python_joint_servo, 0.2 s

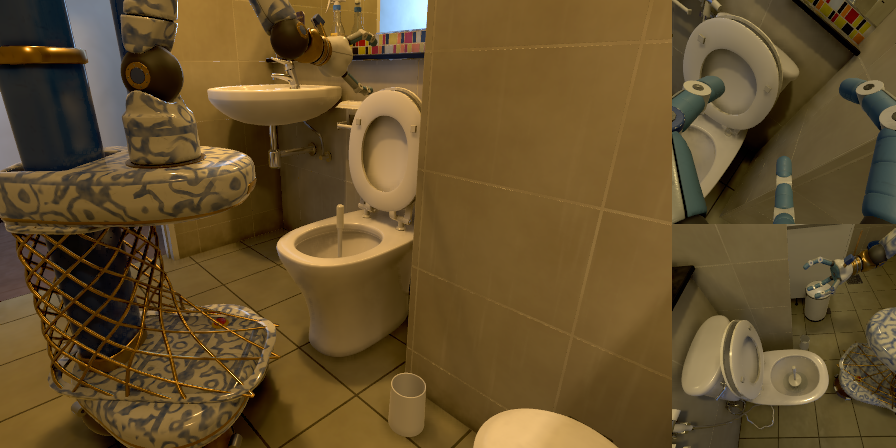R joints 3 8 10 143 120 60 -68, 458 243 936, 52 83 -21, 85 -52 4, 111, tips 0 -66 147, 54 31 147, -54 31 147. Torso joints 367. Camera 486 -818 940, -8 93 -36, 100 8 -1
arm.servo_j([0.044, 0.144, 0.182, 2.499, 2.100, 1.046, -1.191])
arm.gripper.move(0.111)
arm.move_thumb(0.000, -0.066, 0.147)
arm.move_index(0.054, 0.031, 0.147)
arm.move_middle(-0.054, 0.031, 0.147)
torso.move(0.367)

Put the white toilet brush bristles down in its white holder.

arm.servo_j([-0.011, 0.181, 0.209, 2.497, 2.163, 0.945, -1.269])
arm.gripper.move(0.093)
arm.move_thumb(0.000, -0.059, 0.147)
arm.move_index(0.044, 0.025, 0.147)
arm.move_middle(-0.044, 0.025, 0.147)
